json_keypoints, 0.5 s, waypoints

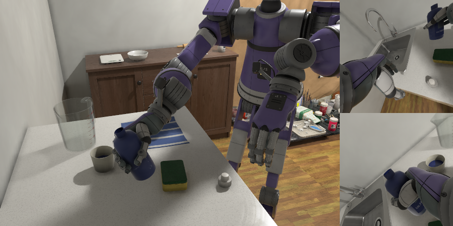R 774 -126 124, 81 43 -39, 31 -89 -35, 18, tips 14 27 122, 20 63 123, 5 57 124, -12 69 121. L 619 133 145, 0 0 -100, -100 9 0, 57, tips 15 -11 124, 21 -83 125, 4 -83 125, -12 -83 122. Camera 1200 234 522, -77 -45 -44, -50 87 -3
{"right": {"points": [676.3, -178.1, 171.2, 768.0, -109.5, 130.9, 779.5, -142.9, 117.8], "thumb": [14.3, 27.4, 121.9], "index": [19.6, 63.0, 122.5], "middle": [4.9, 57.2, 124.1], "ring": [-12.3, 68.7, 121.1]}, "left": {"points": [619.3, 132.6, 264.8, 581.1, 136.2, 144.8, 657.7, 129.5, 144.8], "thumb": [14.9, -10.8, 124.4], "index": [21.0, -82.7, 125.2], "middle": [4.2, -82.7, 125.2], "ring": [-12.4, -83.4, 121.8]}}

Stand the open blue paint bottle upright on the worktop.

{"right": {"points": [693.4, -156.6, 120.4, 789.7, -95.8, 81.0, 799.5, -116.8, 79.4], "thumb": [19.2, 64.4, 107.0], "index": [19.7, 44.9, 117.2], "middle": [4.9, 46.7, 119.3], "ring": [-12.0, 63.8, 119.9]}, "left": {"points": [619.3, 132.6, 264.7, 580.7, 136.3, 144.7, 657.9, 129.6, 144.7], "thumb": [15.0, -10.8, 124.4], "index": [21.0, -82.9, 125.2], "middle": [4.1, -83.2, 124.9], "ring": [-12.4, -83.5, 121.9]}}
